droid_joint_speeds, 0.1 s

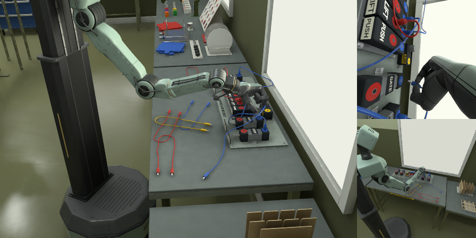R joints -8 33 76 22 -52 -83, 859 158 99, 73 -20 -65, 32 94 8, 0, tips 23 42 129, 25 65 131, 8 54 76, -13 52 68. Torso joints 601. Base. Camera 1179 -1266 906, -40 76 -51, 89 45 -4

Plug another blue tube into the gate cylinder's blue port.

[-0.01, -0.02, -0.01, 0.00, 0.04, -0.01, 1.00, -0.009, -0.050, 0.020, -0.011, 0.040, 0.030, 0.000, 0.008, -0.017, 0.000, 0.000, -0.009, 0.000, 0.000, 0.000, 0.00]
